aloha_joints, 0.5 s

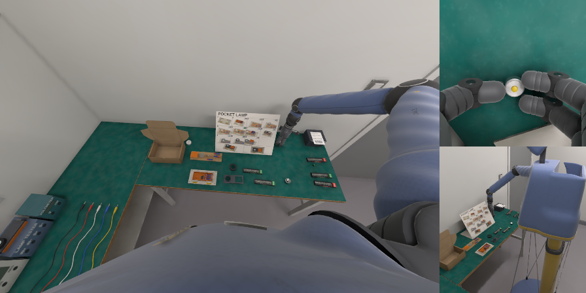R joints 79 49 -121 74 -50 3 -26, 772 -540 9, 1 1 -100, -80 59 0, 16, tips 0 -20 159, 15 19 160, -15 18 160. Torso joints 890. Base. Head -5 55. Camera 129 -15 934, 57 -5 -82, -9 -100 0
[1.382, 0.861, -2.115, 1.294, -0.866, 0.051, -0.447, 0.10, 0.000, -0.020, 0.159, 0.015, 0.019, 0.160, -0.015, 0.018, 0.160, 0.890, 0.000, 0.000, 0.000, -0.087, 0.960]

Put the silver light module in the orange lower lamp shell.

[1.382, 0.861, -2.115, 1.294, -0.866, 0.051, -0.446, 0.00, 0.000, -0.017, 0.157, 0.015, 0.014, 0.159, -0.015, 0.015, 0.159, 0.890, 0.000, 0.000, 0.000, -0.087, 0.960]
